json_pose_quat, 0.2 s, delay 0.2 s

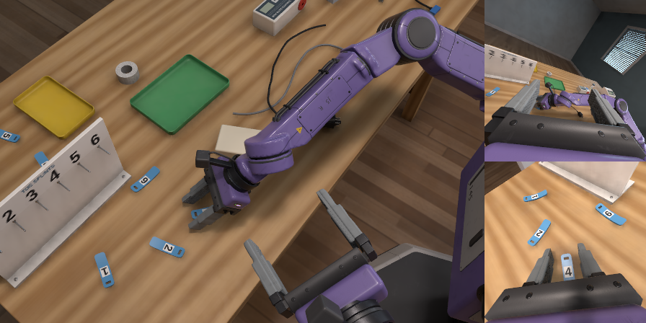R 636 136 820, 59 40 -71, 56 -83 0, 48. L 434 260 1142, 70 -70 -12, -64 -69 34, 94. Base. Camera 412 506 1669, 17 -51 -85, -95 -31 0
{"right": {"position": [0.636, 0.136, 0.820], "rotation": [0.111, -0.883, -0.273, -0.366], "gripper": 0.048}, "left": {"position": [0.434, 0.260, 1.142], "rotation": [0.355, 0.731, -0.164, 0.559], "gripper": 0.094}, "base": [0.000, 0.000, 0.000]}

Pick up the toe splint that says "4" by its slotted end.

{"right": {"position": [0.636, 0.137, 0.818], "rotation": [0.115, -0.882, -0.271, -0.367], "gripper": 0.008}}
